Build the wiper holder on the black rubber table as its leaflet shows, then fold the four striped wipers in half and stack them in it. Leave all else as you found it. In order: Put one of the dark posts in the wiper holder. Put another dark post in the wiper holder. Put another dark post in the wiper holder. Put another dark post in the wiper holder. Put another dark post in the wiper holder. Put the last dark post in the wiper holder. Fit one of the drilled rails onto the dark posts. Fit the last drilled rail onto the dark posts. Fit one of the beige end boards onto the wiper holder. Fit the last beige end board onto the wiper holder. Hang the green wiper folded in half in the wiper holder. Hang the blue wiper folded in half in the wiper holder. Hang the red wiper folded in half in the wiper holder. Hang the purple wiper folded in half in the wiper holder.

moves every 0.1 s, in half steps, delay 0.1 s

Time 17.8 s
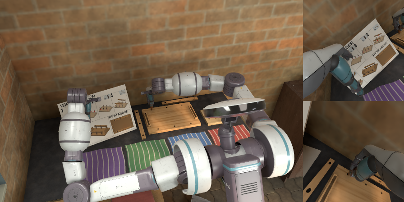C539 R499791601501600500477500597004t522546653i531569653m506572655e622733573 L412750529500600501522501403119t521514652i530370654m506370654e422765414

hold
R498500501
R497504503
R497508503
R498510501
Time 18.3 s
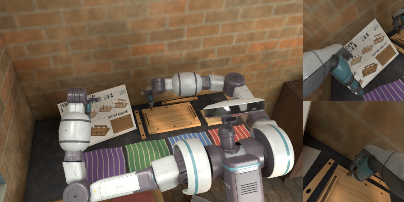C539 R499791601500600500477500597004t522546653i531568654m506572655e622733573 L412750529500600501522501403119t521514652i530370654m506370654e422765414

R498510500
R500510498
R500510498
R500510500
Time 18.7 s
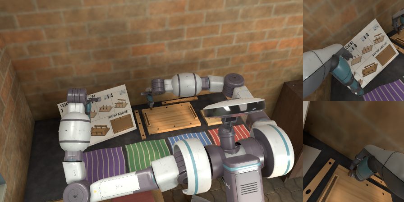C539 R498793601500600500477500597004t522546653i531568654m506572655e622735573 L412750529500600501522501403119t521514652i530370654m506370654e422765414

R500510502
R500510500
R500508500
R500508500
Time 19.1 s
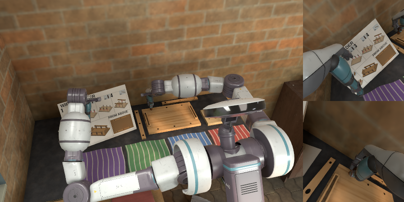C539 R498795601500600500477500597004t522546653i531568654m506572655e621736573 L412750529500600501522501403119t521514652i530370654m506370654e422765414

R500506500
R500508500
R500508500t501521492i498491496m501486493
R500510500t501522491i498490495m501485492
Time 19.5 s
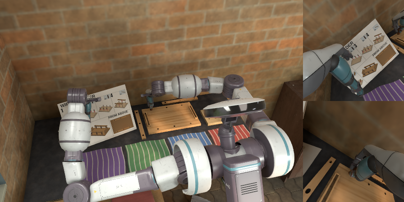C539 R498796601500600500477500597004t522546653i531568654m506572655e621736573 L412750529500600501522501403119t521514652i530370654m506370654e422765414

Rt501525490i498488495m501484492
R500502502t502528488i499486494m501485492
hold
hold
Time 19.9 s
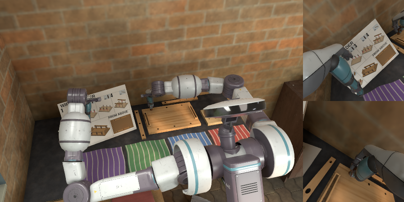C539 R498796601500600500477500597004t522546653i530568653m506572655e621737573 L412750529500600501522501403119t521514652i530370654m506370654e422765414

Rm501483492
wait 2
R500502500
R500506500
R500512500
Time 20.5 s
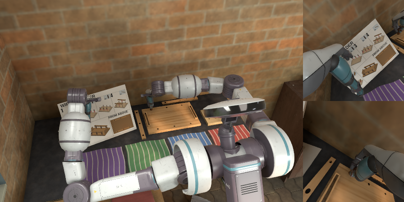C539 R498796601500600500477500597003t522547652i531568653m506573655e621737573 L412750529500600501522501403119t521514652i530370654m506370654e422765414

R500518500
R500524500
R500528502
R500532502t503529488i499485494m500487495
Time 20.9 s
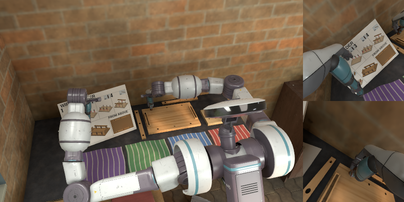C539 R498796601500600501477499597003t522547653i531568653m506572655e621737573 L412750528500600501522501403119t521514652i530370654m506370654e422765414

R500534502
R501534502
R501522504t499525490m502484493
R502514500
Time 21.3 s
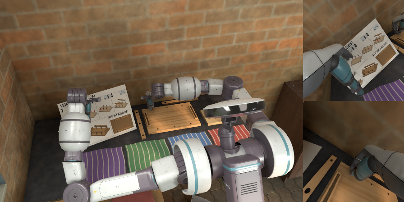C539 R498800601501600500477500597000t525550652i531564652m504574656e621739573 L412750529500600501522501403119t521514652i530370654m506370654e422765414

R502514500
R502518500t498525489i498488495m502483493
R500516502
hold
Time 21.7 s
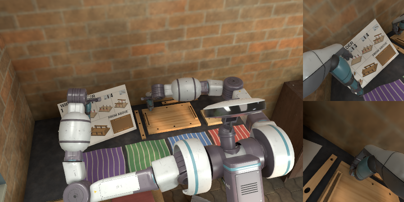C539 R498802601500600500477500597000t526550652i530563652m505573656e621741573 L412750529500600501522501403119t521514652i530370654m506370654e422765414

hold
R500502502500500500500
hold
hold
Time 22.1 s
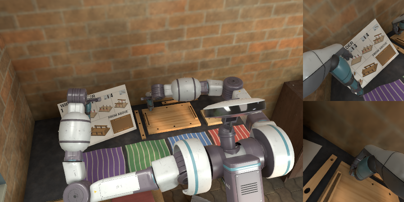C539 R498802601501600501477499597000t525549652i529563652m505573656e621740573 L412750529500600501522501403119t521514652i530370654m506370654e422765414

Rt497526488m502483492
hold
R500500500
Rt497526488
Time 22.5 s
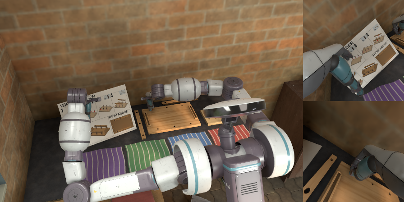C539 R498802601500600501477499597000t525549652i529563652m506573656e621740573 L412750529500600501522501403119t521514652i530370654m506370654e422765414

Rt497525488i500490495
Rt496525488
Rt497514494i500495497m501489495
Rt499501499i500501500m500498499
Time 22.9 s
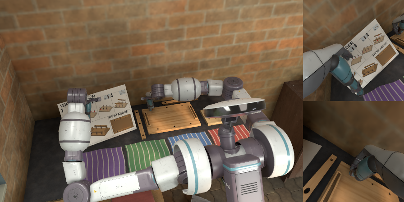C539 R498802601500600501477500597000t525548652i530563652m506573656e621740573 L412750529500600501522501403119t521514652i530370654m506370654e422765414

Rt499497500i500504501m500501500
Rt499497500i500504501
Ri500504501m500501500
Rt500499500
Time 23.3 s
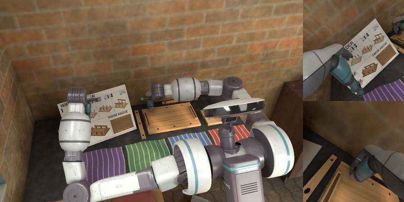C539 R498802601500600501477500597006t524544652i530567652m506575656e621740573 L412750529500600501522501403119t521514652i530370654m506370654e422765414

Rt500497500i500503500m500504500
Rt499492500i500509501m500507498
Rt498489501i500513502m500511499
Rt498491501i500512502m500505499
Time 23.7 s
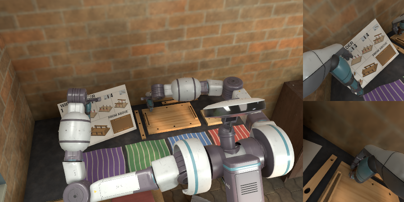C539 R498802601500600501477500597016t524540652i530573653m506580655e621740573 L412750529500600501522501403119t521514652i530370654m506370654e422765414

hold
Rt499499500m500498499
hold
hold
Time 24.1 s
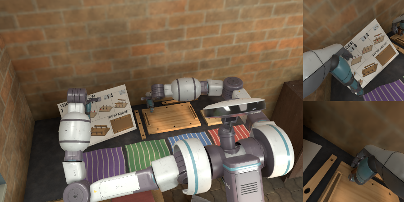C539 R498802601500600501477500597029t522533653i530582655m506583655e621740573 L412750529500600501522501403119t521514652i530370654m506370654e422765414

hold
R502502500
R504504501
R504498499
R504486499498502501500
